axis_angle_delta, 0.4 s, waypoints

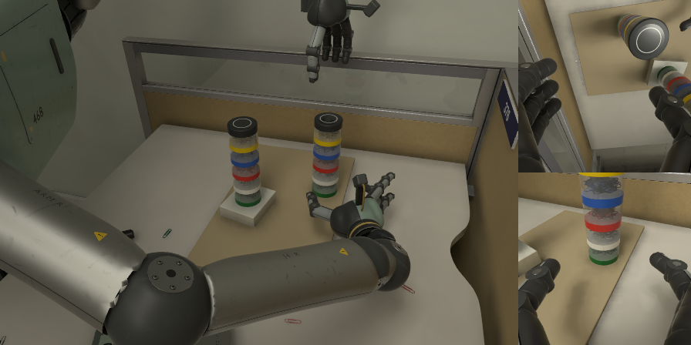R 628 8 82, -7 98 -19, 99 9 7, 93, tips 0 -56 145, 23 101 131, 0 54 146, -23 100 132. L 618 184 283, 0 0 -100, -54 -84 0, 93, tips 0 56 145, 23 -54 146, 0 -55 147, -23 -54 147. Base. Camera 468 -632 609, 0 81 -59, 100 -4 -5

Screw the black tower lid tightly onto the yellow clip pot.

done
